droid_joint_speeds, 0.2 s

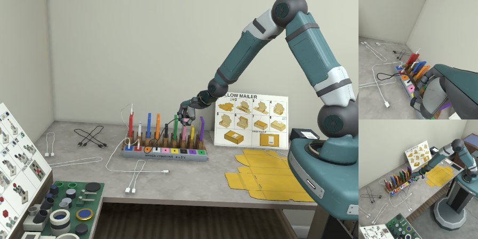R joints 48 33 116 -11 16, 451 -406 232, 19 4 -98, 48 -87 6, 0, tips 18 36 107, 19 55 109, 6 45 63. Torso joints 767. Base. Camera 570 745 707, -8 -93 -37, -99 5 10

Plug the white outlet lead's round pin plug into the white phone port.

[-0.01, 0.01, -0.01, 0.00, 0.00, 1.00, 0.000, 0.000, 0.000, 0.000, 0.000, 0.000, 0.000, 0.000, 0.000, 0.000, 0.009, 0.000, 0.00]
